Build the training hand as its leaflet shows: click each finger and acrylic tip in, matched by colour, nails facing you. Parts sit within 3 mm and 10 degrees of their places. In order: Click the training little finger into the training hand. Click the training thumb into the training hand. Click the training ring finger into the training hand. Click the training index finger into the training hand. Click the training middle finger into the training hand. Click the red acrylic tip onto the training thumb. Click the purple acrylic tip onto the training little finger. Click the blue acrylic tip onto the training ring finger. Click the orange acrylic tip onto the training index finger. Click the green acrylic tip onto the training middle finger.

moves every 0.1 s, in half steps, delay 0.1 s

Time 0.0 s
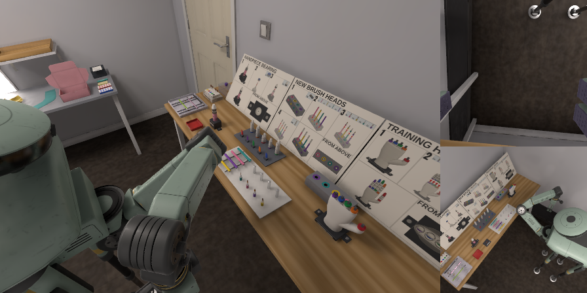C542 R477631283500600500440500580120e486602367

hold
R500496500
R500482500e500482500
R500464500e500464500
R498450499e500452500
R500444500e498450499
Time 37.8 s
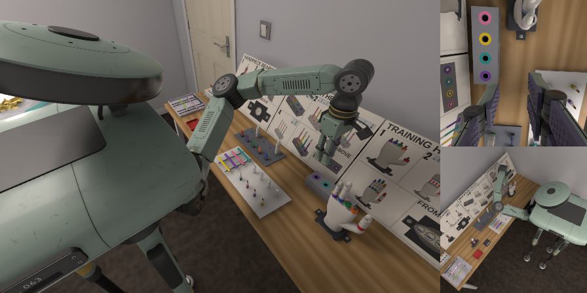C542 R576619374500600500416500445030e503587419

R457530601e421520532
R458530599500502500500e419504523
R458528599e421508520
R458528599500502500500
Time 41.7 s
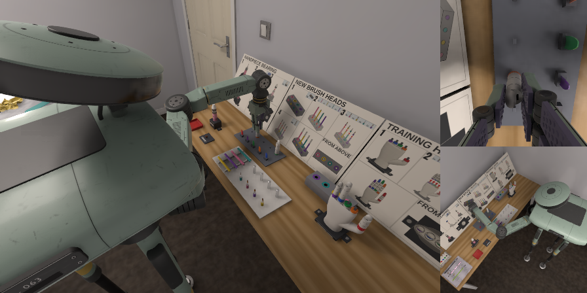C542 R537661466500600500413500450017e454609431

R500460497
R503436487
R508426471500500500492
R516434441499500502492
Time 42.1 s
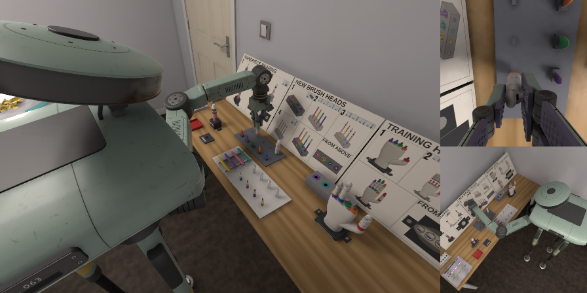C542 R537654465500600500413500450017e455605431

R524450414500500500492
R527462397
R528468390
R528470390
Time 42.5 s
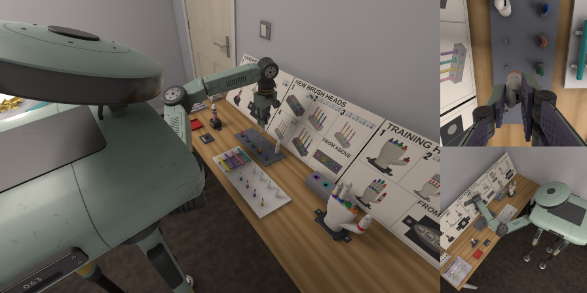C542 R542642450500600501413501450016e455599429

R527470391
R528468390
R529468391
R529470388497498500500
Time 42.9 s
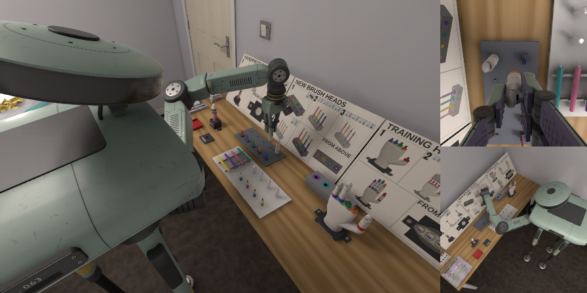C542 R547636427500600501413501450016e458593427

R528470393
R528468390
R529468391
R529470388e566488493
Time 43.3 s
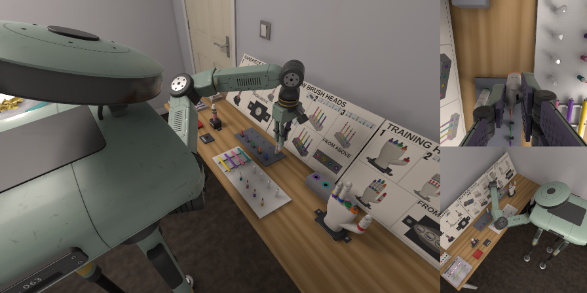C542 R552630405500600500414500449016e466586425

R528470393e569492493
R527470391e572484485
R527468391e582488483
R528468390e585488475
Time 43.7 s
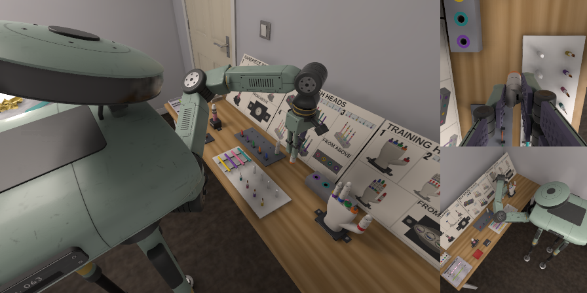C542 R558623382500600500414500449016e480582423

R531470392e592492470
R534474392e594494464
R538478393e594490457
R547486397e602500450
